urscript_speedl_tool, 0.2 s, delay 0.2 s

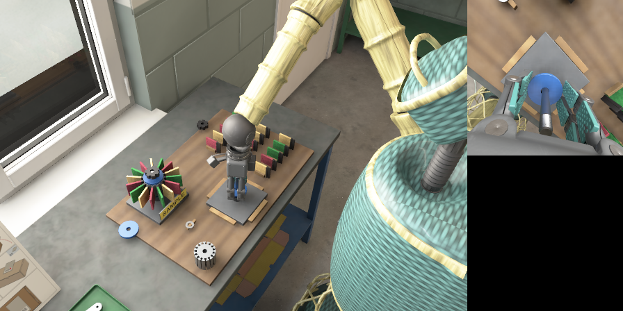R 12 967 785, -1 100 0, 11 0 99, 55. Camera 1046, 0 73 69, 100 0 0

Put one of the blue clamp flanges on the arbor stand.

speedl(in_tool([0.000, 0.000, 0.000, 0.00, 0.00, 0.00]), a=5)
rq_move(100)
